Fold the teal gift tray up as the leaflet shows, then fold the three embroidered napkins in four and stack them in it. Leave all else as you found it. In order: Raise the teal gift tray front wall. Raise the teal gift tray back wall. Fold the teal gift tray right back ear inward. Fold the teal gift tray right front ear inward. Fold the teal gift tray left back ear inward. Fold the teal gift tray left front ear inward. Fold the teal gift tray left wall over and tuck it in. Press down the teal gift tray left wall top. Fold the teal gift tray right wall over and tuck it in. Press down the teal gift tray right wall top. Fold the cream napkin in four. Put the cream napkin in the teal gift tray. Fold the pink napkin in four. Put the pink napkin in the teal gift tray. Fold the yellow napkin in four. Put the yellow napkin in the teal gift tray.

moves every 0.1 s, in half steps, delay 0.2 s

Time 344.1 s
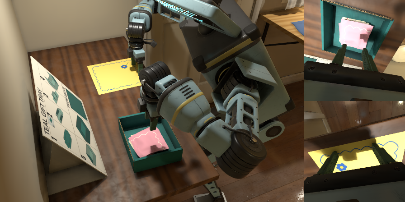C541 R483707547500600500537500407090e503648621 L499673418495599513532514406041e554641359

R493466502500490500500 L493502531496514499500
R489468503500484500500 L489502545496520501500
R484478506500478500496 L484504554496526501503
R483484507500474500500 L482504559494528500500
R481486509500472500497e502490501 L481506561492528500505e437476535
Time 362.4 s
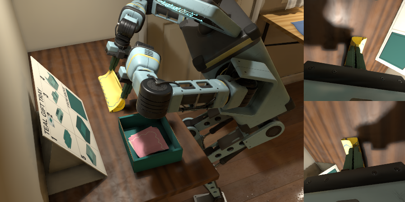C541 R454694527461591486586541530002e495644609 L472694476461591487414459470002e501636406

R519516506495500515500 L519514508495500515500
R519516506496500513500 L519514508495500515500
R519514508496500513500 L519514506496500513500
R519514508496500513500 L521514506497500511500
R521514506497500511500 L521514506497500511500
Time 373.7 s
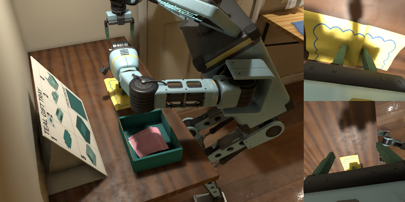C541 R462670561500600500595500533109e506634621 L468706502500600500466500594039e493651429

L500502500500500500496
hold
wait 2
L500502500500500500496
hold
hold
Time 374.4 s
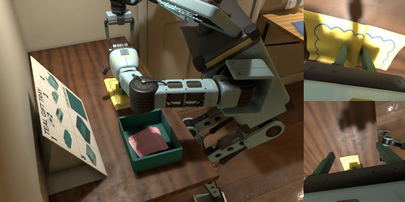C541 R462670561500600500595500533109e506634621 L468706502500600500466500594031e493651429

hold
L500502500498500499497
hold
L500502500500500500500
hold
L500502500500500500496
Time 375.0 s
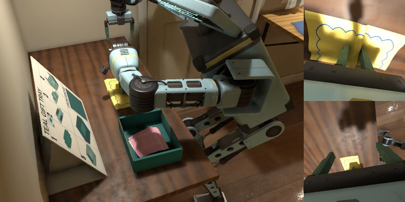C541 R462670561500600500595500533109e506634621 L468706502500600500466500594028e493651429

hold
hold
hold
L500502500500500500497
hold
hold
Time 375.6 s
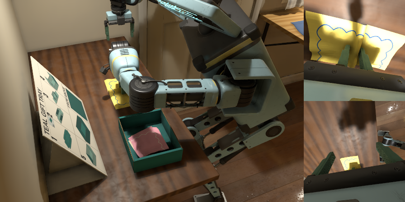C541 R462670561500600500595500533109e506634621 L467706502500600500466500594022e493651429

hold
L500502500500500500496
hold
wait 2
L500502500500500500496
hold
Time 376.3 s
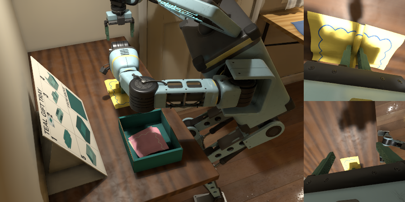C541 R462670561500600500595500533109e506634621 L467706502500600500466500594018e493651429

hold
hold
L500502500500500500497
hold
hold
hold
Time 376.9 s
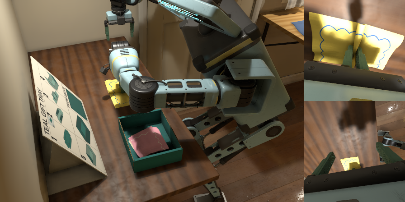C541 R462670561500600500595500533109e506634621 L467706502499600500466499594011e493651429

L500502500500500500497
hold
L500502500498500499503
hold
L500502500500500500495
hold
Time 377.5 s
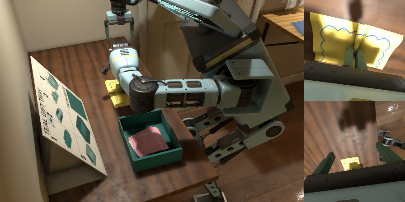C541 R462670561500600500595500533109e506634621 L467706502500600500466500594008e493651430

hold
hold
hold
hold
L500502500500500500490
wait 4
L500500500
L500498500
L500494500
L500490500
L500486500
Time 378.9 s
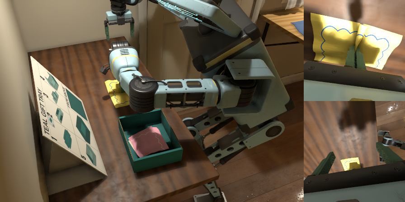C541 R462670561500600500595500533109e506634621 L467706502500600500466500594002e493651429

L500482500
L500480500
L500476500
L500472500
L500470500
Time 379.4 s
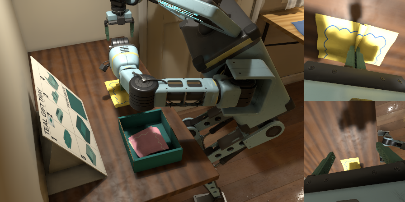C541 R462670561500600500595500533109e506634621 L468701502499600500466500594002e493649429

L500466500
L500462500
L500462500e501476502
L500460500e503470503
L501456498501498498500
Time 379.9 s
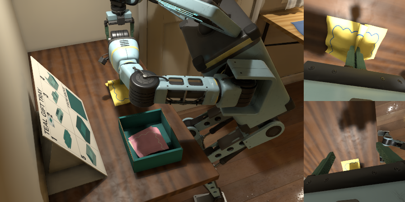C541 R462670561500600500595500533109e506635621 L468692502499600500466500594002e493644430

L501456496
L502460494500498500500
L502458492500496500500
L505458491
L505462489498496499500
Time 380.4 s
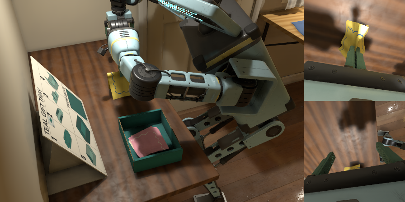C541 R462670561500600500595500533109e506634621 L468680501500600500464500593002e494637429

L506464487498486499500
L507466485500476500500
L508468480500470500500
L510468474500466500500e513472472
L511470470500464500500e515464471
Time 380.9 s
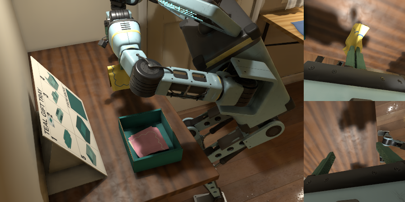C541 R462670561500600500595500533109e506634621 L470670498500600500452500588002e496632427

L514472469500464500500e517462470
L514478469500466500500e519468466
L512484468500466500500e516478469
L511488470500466500500
L511490472500466500500
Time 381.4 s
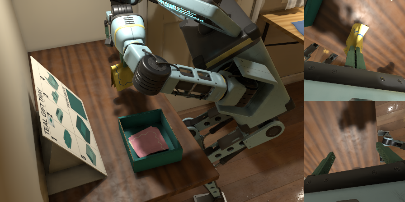C541 R462670561500600500595500533109e506634621 L473663489500600500426500567002e500624418

L510492474498464499500
L510492474498464499500
L510494474500466500500
L510494474500466500500
L510494474500466500500e516488476
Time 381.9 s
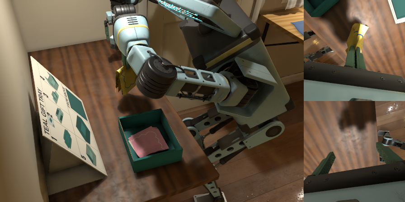C541 R462670561500600500595500533109e506634621 L476660482500600500408500539002e504622411

L508494473500466500500e517490472
L508494473500466500500e516490476
L510494474501466498500
L510496474500466500500
L510496474500464500500
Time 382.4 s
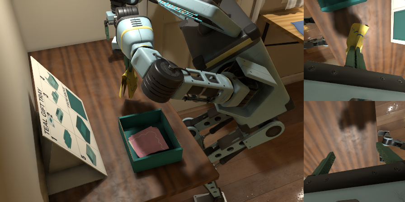C541 R462670561500600500595500533109e506634621 L479659474500600500400500507002e508619404

L510496474500464500500
L508498473500466500500
L509498471500466500500
L509498471500466500500
L511498472500466500500
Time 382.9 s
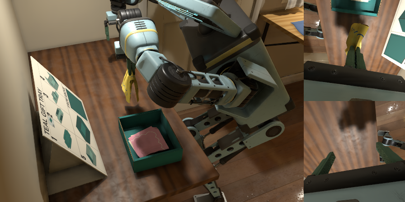C541 R462670561500600500595500533109e506634621 L482658467500600500404500474002e512619397

L511500470498466499500
L509500469498466499500
L509500469500466500500
L509500469500464500500
L512500468500464500500
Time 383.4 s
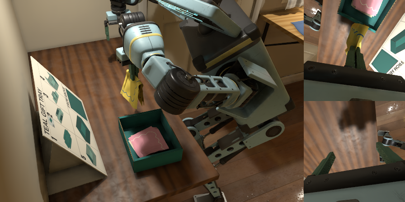C541 R462670561500600500595500533109e506634621 L484658459500600500417500444002e517619390

L510500467500466500500
L510500467500466500500
L510500467500466500500
L510500467500466500500
L510500466500466500500e528498477
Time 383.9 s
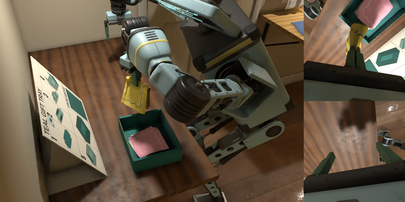C541 R462670561500600500595500533109e506634621 L487658450500600500440500420002e524619383

L510500466500464500500e530496478
L510500467500464500500e525502478
L510502467500466500500e520514477
L510502466498466499500
L510502466498466499500
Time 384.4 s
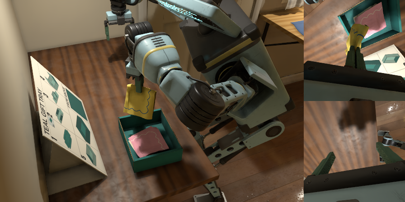C541 R462670561500600500595500533109e506634621 L490658441500600500470500405002e531621376

L512500468500466500500e521516479
L512500466500466500500e520524477
L511504464500466500500
L511506464500466500500
L512510466500466500500
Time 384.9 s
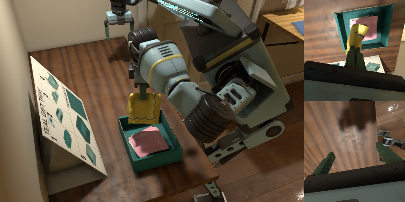C541 R462670561500600500595500533109e506634621 L493658431500600500502500400002e537625370

L512512468500468500500
L508514475500474500500
L505516485500482500500
L503518490
L502520494500498500500
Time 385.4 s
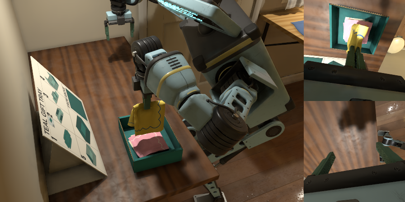C541 R462670561500600500595500533109e506634621 L496661423500600500530500405002e543629366

L501522496
L501520498
L502516499
L500514500
L500510500
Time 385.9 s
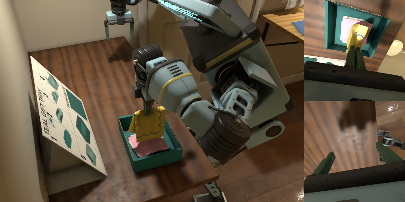C541 R462670561500600500595500533109e506634621 L496667422500600500532500405002e544632365

hold
L500502500
hold
hold
hold
hold
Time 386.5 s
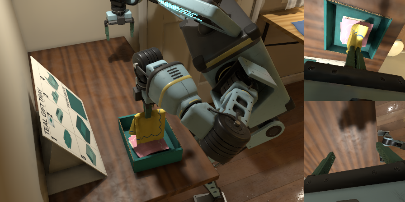C541 R462670561500600500595500533109e506634621 L496669422500600500532500405002e544632364

L499502504
L498504508502498501500
L495508515506500502500
L494512521508500502500
L492514525510500503500
L492514527510500503500
L492514527510500503500e495500503
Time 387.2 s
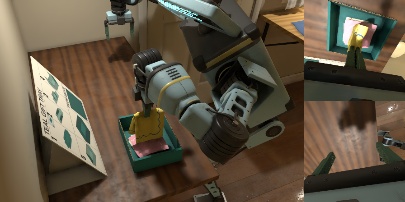C541 R462670561500600500595500533109e506634621 L495671426499600504533504406002e543633365

L491512529510500503500e493500504
L491510529510500503500e493498504
L491510529509500505500e490502505
L489510528509498505500e491504503
L490512526510500503500
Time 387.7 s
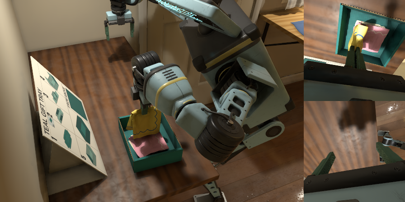C541 R462669561500600500595500533109e506634621 L493674433496599513532514406002e541633366

L492514525510500503500
L493516523510500503500
L494518521508500502500
L495518517508500502500
L496516513506500502500
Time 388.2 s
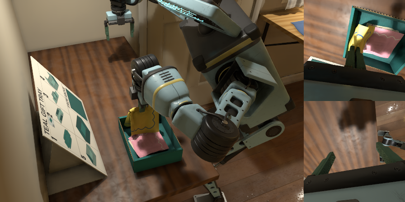C541 R462670561500600500595500533109e506634621 L490678440493597521532522408002e538635367

L496510507504500501500
L499506502
L501504496502500501500
L502504492
L503504489504500501500
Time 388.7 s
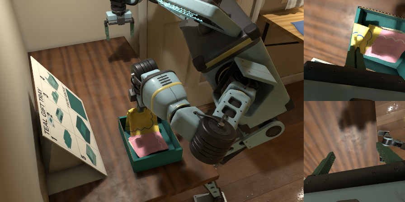C541 R462670561500600500595500533109e506634621 L490681443492597525531526409002e538637366

L507504485
L508506481504500501500
L506508481506498502500
L506510481506498502500
L508510481506500502500
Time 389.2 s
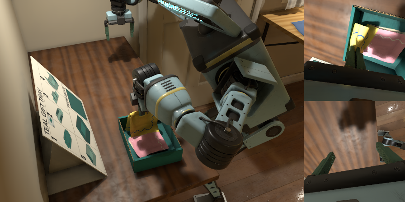C541 R462670561500600500595500533109e506634621 L491683439491596528531529410002e544640363

L508510481506500502500
L506510481506500502500
L506510481506500502500
L506512481506500502500
L508512481506500502500
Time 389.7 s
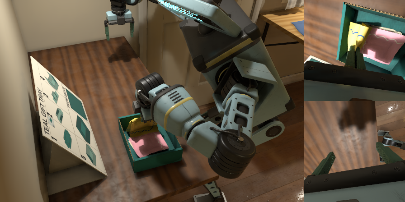C541 R462670561500600500595500533109e506634621 L493685433489594533531535412002e552644359

L508510481506500502500
L506510481506500502500
L506512481504500501500
L506512481504500501500
L505512483506500502500
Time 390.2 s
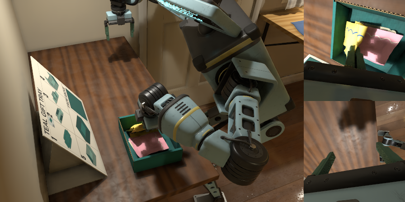C541 R462670561500600500595500533109e506634621 L495688428487592538530540413002e560647357

L507512483506500502500
L508512481506500502500
L506510481506500502500
L506510481506500502500
L506510481506500502500
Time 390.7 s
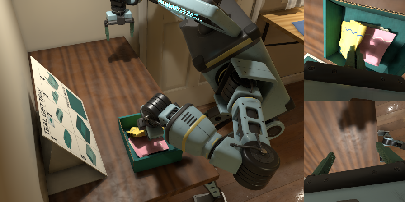C541 R462670561500600500595500533109e506634621 L496692423486589542529545415002e568650356

L506510481
L508510481504500501500
L508510481506500502500
L506508481
L505506483504500501500
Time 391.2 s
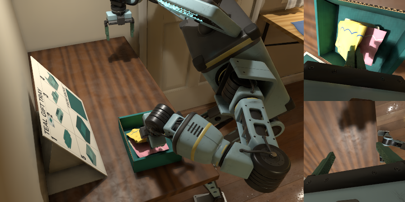C541 R462670561500600500595500533109e506634621 L498694418484587546528549418002e575652356

L504506487
L502504492
L501502496
hold
L501500498
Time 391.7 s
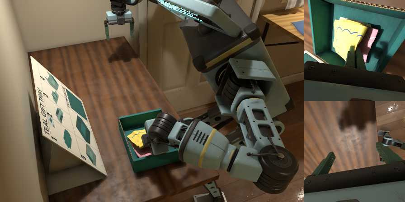C541 R462670561500600500595500533109e506634621 L499696414484586548528551419002e578652356

hold
hold
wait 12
L501500496
L502502494
L502502492
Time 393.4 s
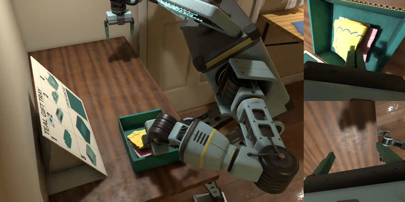C541 R462670561500600500595500533109e506634621 L499696414484586548528551419002e579652356

L502500492
hold
hold
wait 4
L500500500502500501514
hold
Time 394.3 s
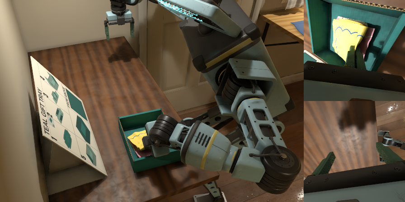C541 R462670561500600500595500533109e506634621 L500696412484586548528551419002e580653356

hold
hold
L502500499
L504496495
L503488489
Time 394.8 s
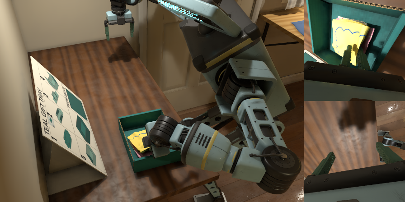C541 R462670561500600500595500533109e506634621 L500696412483586549528552419016e580653356

L505478483
L506472479
L505468483498500499500
L503466489494500498505
L502466494487500496500
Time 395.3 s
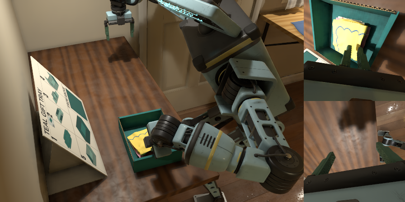C541 R462670561500600500595500533109e506634621 L501691408483586549528552419016e583653356

L499466498481500494504
L498466499479500494500
L500468500480500492508
L499470504481500492500
L497472510483500495507
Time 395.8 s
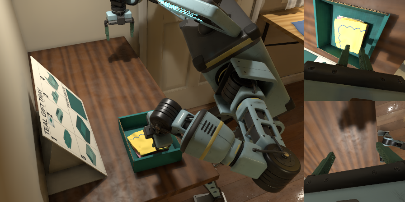C541 R462670561500600500595500533109e506634621 L502681407487593536530538412032e575650356

L495474517483500495500
L492476525483500495507e452472508
L493478531485500495500
L493482531487500496503
L495488524489500495500
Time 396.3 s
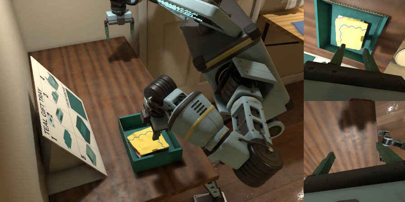C541 R462669561500600500595500533109e506634621 L501674412493598520532521408047e562644357

L495492515
L498496506498500499500
hold
L500500500
hold
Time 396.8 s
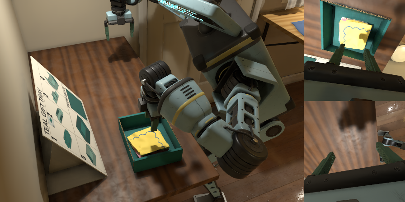C541 R462670561500600500595500533109e506634621 L499672416495599513532514406050e556641359

hold
L500498508498502499503
L497492516496504499510
R500500500 L495484532494508498500
L492478546494512498508e453466523
L492476554492514498500
